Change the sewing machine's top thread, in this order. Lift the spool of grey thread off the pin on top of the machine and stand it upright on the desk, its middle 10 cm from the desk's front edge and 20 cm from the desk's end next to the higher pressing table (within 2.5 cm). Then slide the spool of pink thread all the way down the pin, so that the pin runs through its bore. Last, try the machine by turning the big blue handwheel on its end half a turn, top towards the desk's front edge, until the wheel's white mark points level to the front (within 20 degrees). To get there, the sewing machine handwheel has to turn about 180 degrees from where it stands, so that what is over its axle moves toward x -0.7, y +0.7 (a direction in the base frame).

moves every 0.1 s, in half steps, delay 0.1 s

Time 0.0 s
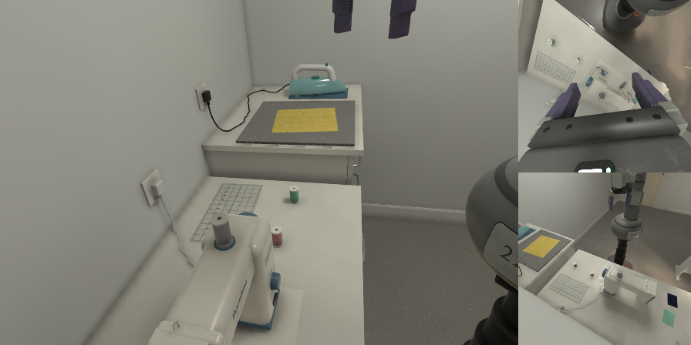C532 R537523367500600500550500413094e615441342

hold
R500504500
R500514500e500514500
R500530500e500532500
R500548500e500548500
R500562500e498556499
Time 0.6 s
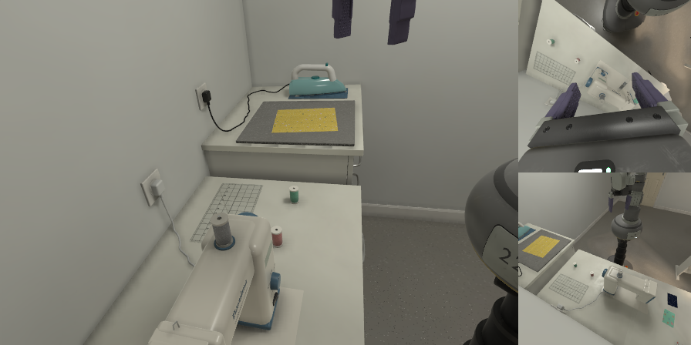C532 R537525367500600500550500413094e615443342

R500566500e497558501
R500568500e497558501
R500564500e500558500
R500560500e500558500
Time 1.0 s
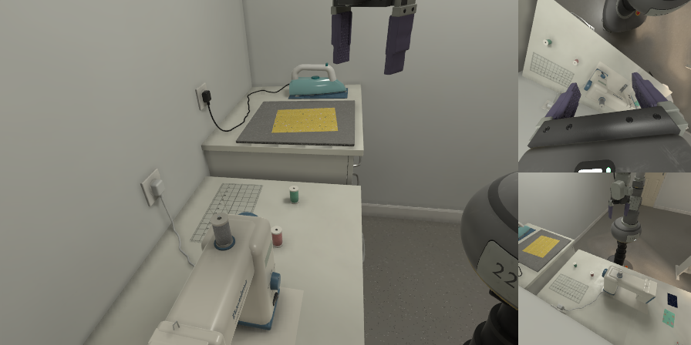C532 R537536367500600500550500413094e614451342

R501556498e502558501
R501554498e503558499
R500556500e500558500
R502556501e500558500
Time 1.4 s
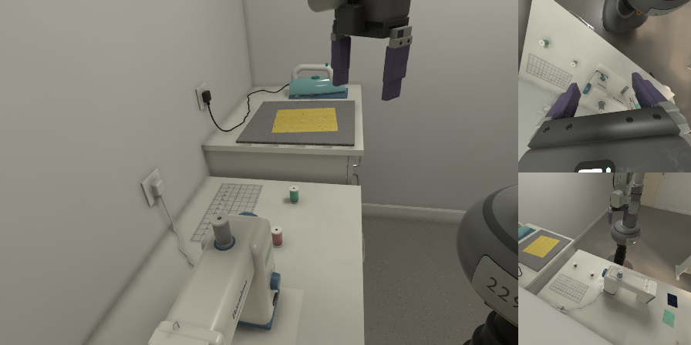C532 R537545367500600500550500414094e614460342

R500556500e500558500
R500550500e503558499
R500538500e504554500
hold
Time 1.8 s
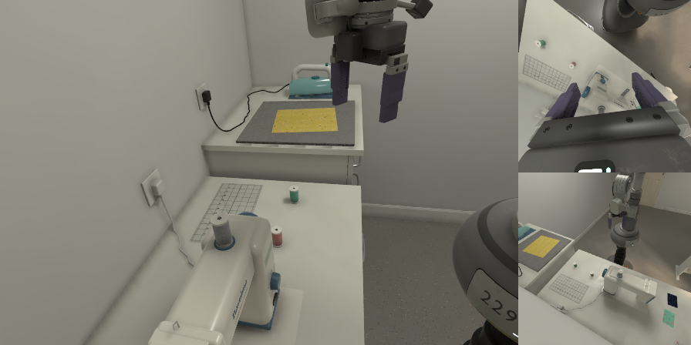C532 R537552367500600500550500413094e614469342

hold
hold
R500502500
hold
hold
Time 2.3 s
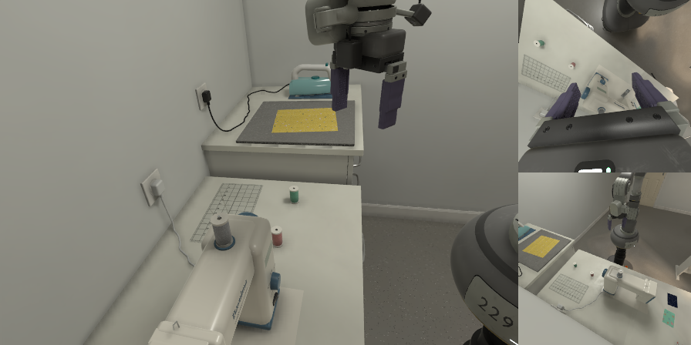C532 R537555367500600500550500413094e615474342

hold
R478510494499504502472
R455522486499510506500
R421536475498518511500
R395548468498526515500
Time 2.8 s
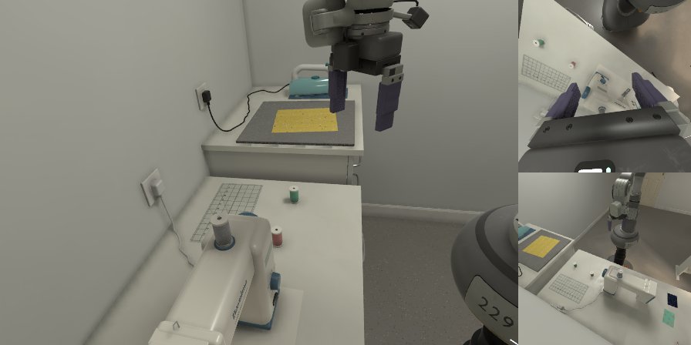C532 R535556366499600500549500413094e613474342

R379554463496532518500
R370558460495536523500
R365560459494540525500e409524503
R365560459494542525500
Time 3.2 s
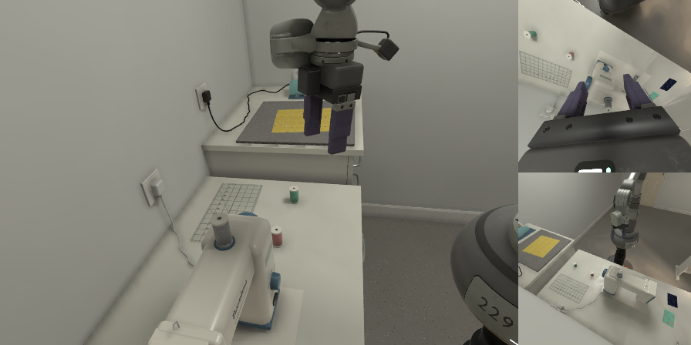C532 R518564361491600499535502406066e600476342

R365558459494542525500
R364558461494542525500
R365558459496538526500
R369562462495536523500
